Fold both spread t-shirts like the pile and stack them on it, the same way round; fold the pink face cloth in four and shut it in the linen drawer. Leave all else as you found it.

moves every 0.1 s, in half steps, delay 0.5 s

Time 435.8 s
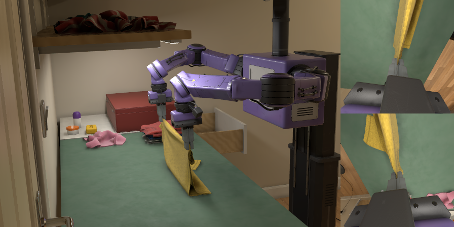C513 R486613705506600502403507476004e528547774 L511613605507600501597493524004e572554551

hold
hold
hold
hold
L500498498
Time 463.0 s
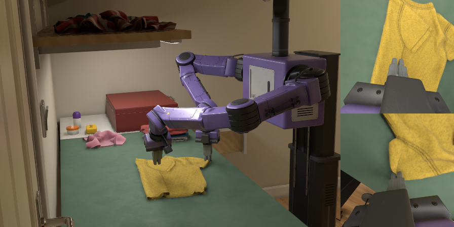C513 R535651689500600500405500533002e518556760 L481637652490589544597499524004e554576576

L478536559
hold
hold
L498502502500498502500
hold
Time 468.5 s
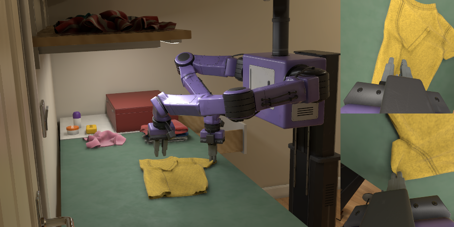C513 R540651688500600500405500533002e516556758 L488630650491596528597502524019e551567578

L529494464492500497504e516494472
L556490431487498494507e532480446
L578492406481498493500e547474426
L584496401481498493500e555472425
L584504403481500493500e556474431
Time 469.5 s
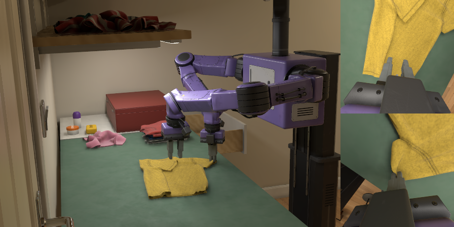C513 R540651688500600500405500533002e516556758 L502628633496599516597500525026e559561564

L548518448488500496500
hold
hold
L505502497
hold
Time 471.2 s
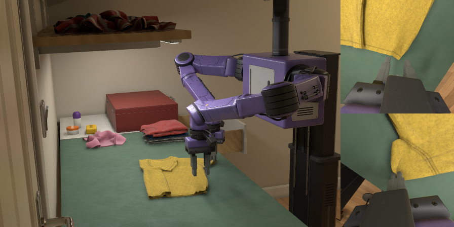C513 R540651688500600500405500533002e516556758 L523637610500600500598500520035e575560548

hold
hold
L500502500
hold
hold
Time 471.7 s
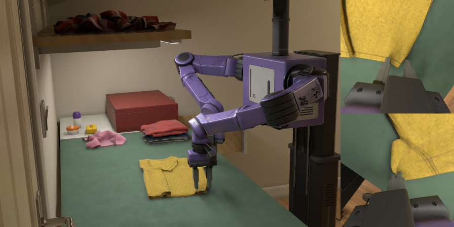C513 R540651688500600500405500533002e516556758 L524649609501600500599499512035e575566549

L500502500
hold
L500504500
L500506500
L500508500
L500508500
L500506500
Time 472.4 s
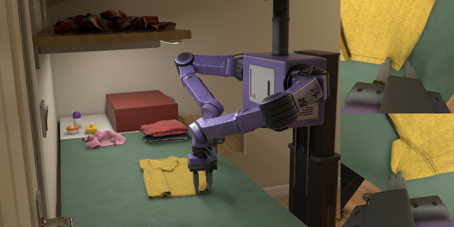C513 R540651688500600500405500533002e516556758 L524652609500600500599500512035e575567549

L500506500
L500506500502500500493
hold
hold
hold
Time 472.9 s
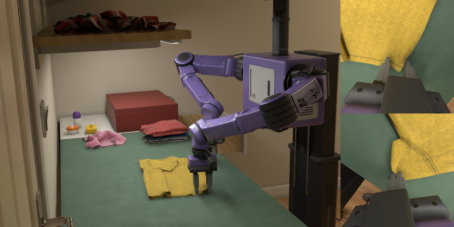C513 R540651688500600500405500533002e516556758 L524653609500600500599500512035e575568549

L502506500500500498494
L500504500
hold
hold
L502506500500500500494
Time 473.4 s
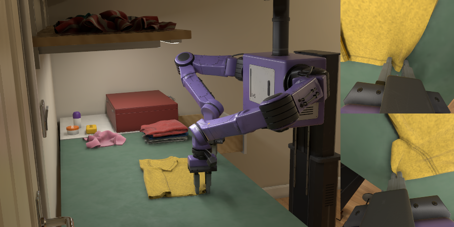C513 R540651688500600500405500533002e516556758 L524653609499600500599501512028e575568549

L500506500
hold
L502504500500500498500
L502504500500500498494
L500504500
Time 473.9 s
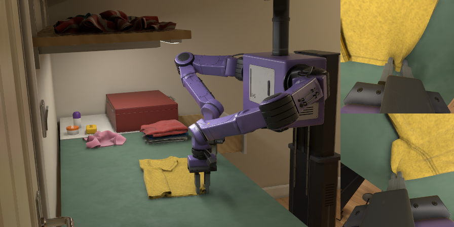C513 R540651688500600500405500533002e516556758 L524653609499600500599500512016e575568549

hold
hold
L500506500500500498496
hold
L500506500500500498503
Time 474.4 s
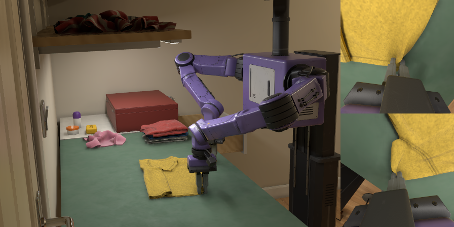C513 R540651688500600500405500533002e516556758 L523653609499600500599501512011e575568549

hold
L500504500500500500495
hold
hold
L500506500
hold
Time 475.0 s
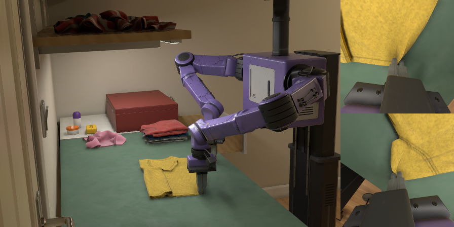C513 R540651688500600500405500533002e516556758 L523653609500600500599500512005e574568550

hold
L500504500
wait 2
R488484498498500498500 L500500500503500496500
R474468496496498497500 L498494498503500492500
R462454495497494495500e520478533 L498490498503498490500
R456448494499490494500 L496486497501498490500
R454444494499486494500 L496486499502500488500
R452440493499482494500 L492486499502500488500
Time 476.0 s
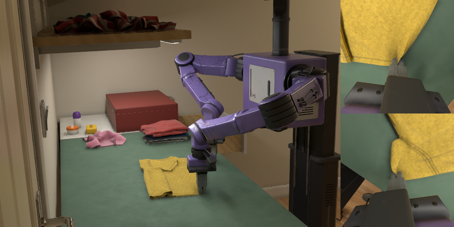C513 R540651688500600500405500532002e516555758 L523653609500600500599500512003e574568550

R450442493499480494500 L492488499502500488500
R448446493499478492500 L492490497502500488500
R447452493499476492500 L492492497502500486500
R447458491499474492500e502494500 L492494497502500486500
R445462490499472492500 L492494499502500486500
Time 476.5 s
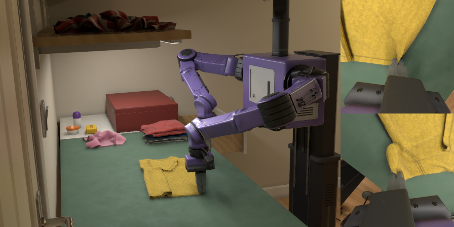C513 R534643688503600499404503528002e519551763 L523651609505600501599495512003e573567550

R445466490499472492500 L492494499502500486500
R443470490499470492500 L490494499502500486500
R443476492501470492500 L490496497502500486500
R441482492501470492500 L490496497502500486500
R441490490501470492500 L492498499502500486500
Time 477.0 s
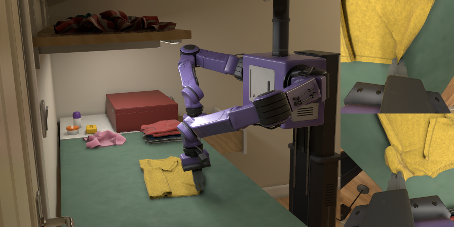C513 R523633686508600499401508513002e522547765 L521649609514599502598486512003e570566552

R437498489501470492500 L492500499502500486500
R437506491501470490500e479516465 L492500499502500484500
R435514491501470490500e477520460 L490502499502500484500
R435518491501470492500e477524459 L490502499502500486500
R437522491503470492500 L490502501502500486500
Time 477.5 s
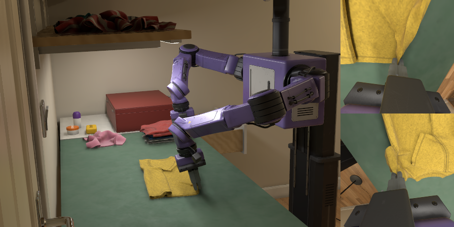C513 R512627684514599501401514493002e520546762 L519648608523597504596476512003e567566555

R439526491503470492500 L490504499502500486500
R443532492503472492500 L490504499502502486500
R445538490503472492500 L490506499502500486500
R449546491503474492500 L490506499502500488500
R453554491505474493500 L492506499502500488500
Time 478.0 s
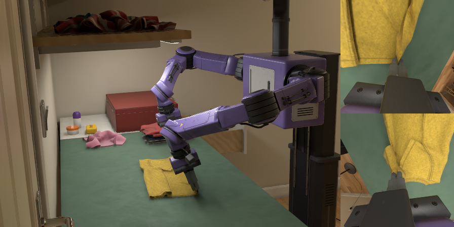C513 R499628683520598505406521473002e516548755 L518648608533594505594467511003e563566559

R458558494505476493500e485548445 L492506499502500488500
R464560495505478495500 L494506499500500488500
R468560496505480495500 L494506499500500488500
R474558496505482495500 L496506499501500490500
R482542498
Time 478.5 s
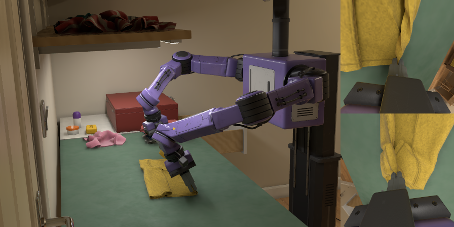C513 R488635681524596512415527456002e512554744 L516649608541591506590458511003e560568564

R492524499 L498502500501500496500
R498510500500496500500
hold
hold
hold
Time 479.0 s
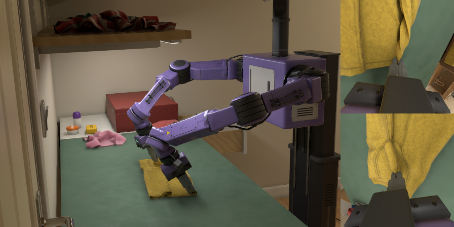C513 R480646680527594519424533445002e509562733 L514650607549587506587451511003e557570569

hold
hold
R498500500497500504512 L500494500499502506510
R496498497495500507516 L500492500498502514514e515494476
R490500497490500515500 L494494499496502526500
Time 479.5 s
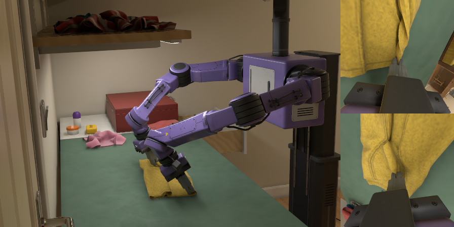C513 R479649680527594520426534442002e509564731 L514651607550586507586450511003e556570570

R485500492483500522500 L488500498495500534500
R475502489480500528500 L476502497494500542500
R466504483478500529500e508502544 L466502497494500546500
R460504480478500527500 L458504496493500548500
R459506478481500524500 L454502496496500546503e526502471
R461502476485500518500 L452500493496500542500e521502477
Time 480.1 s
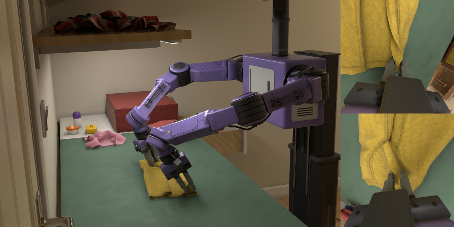C513 R478649679523596518424529441018e509563734 L513650607543590505590457510017e559569565

R463496479490500515508 L454492494497500536506
R468474483493500509500 L458476496499500524500
R475456489 L464458497498500514500
R485458494 L476460497
R492472497 L488474498
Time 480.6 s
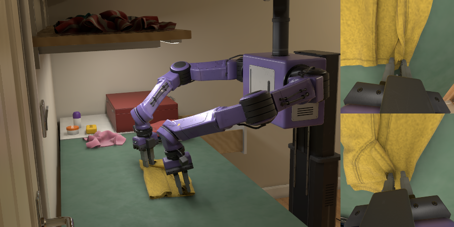C513 R472650676506600505421508439018e510564739 L507651607516599501598484511020e563567560

hold
hold
hold
hold
R509472509500502500506 L497478506500498500505
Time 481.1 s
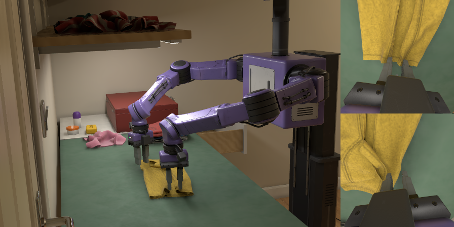C513 R466645673500600500421500439026e510562739 L499646606500600500599500512026e564565559

R520444519500504500510e507474535 L494456511500496500510e495484503
R532420531500506500500 L494434517500492500500e494472503
R541412540500506500500 L495424523500492500500
R550412549500506498500 L496418530500488500500
R555416556502506498500 L499420534500486498500
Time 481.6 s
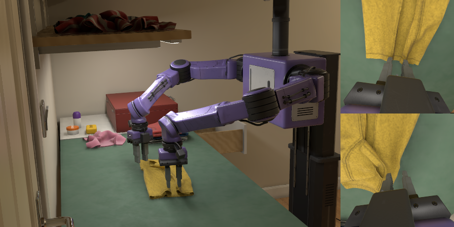C513 R466643673500600500421500439032e510561739 L499644606500600500599500512031e564564559

R558426561502506498500 L501426536500486498500e492460513
R557436558502506498500 L503434535500488498500e492466513
R542458544500504498500 L505454525500492500500
R525478526 L502474514
hold
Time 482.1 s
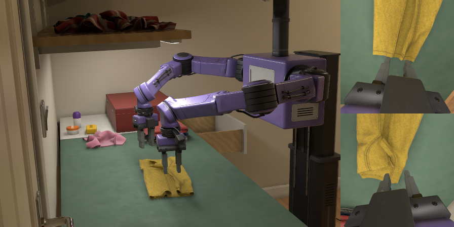C513 R473628680499600499419499442036e513554749 L498631610500600500598500517036e563559559

hold
hold
hold
B501500499
B510500490
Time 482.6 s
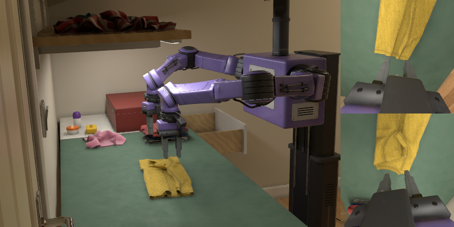C513 R481618689500600500417499444036e519548762 L498621615500600500597500524036e562553562

R500500500 L500500500 B524499475
B538499461
R490508503 L490506503 B545498455
L492504503500500498500 B543498458
B531499469
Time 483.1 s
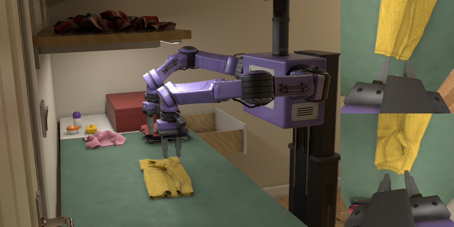C513 R481618689500600500417500444036e519548762 L498621615500600500597500524036e561552562

B514500487
L515492496
R515490496
L506496497
hold
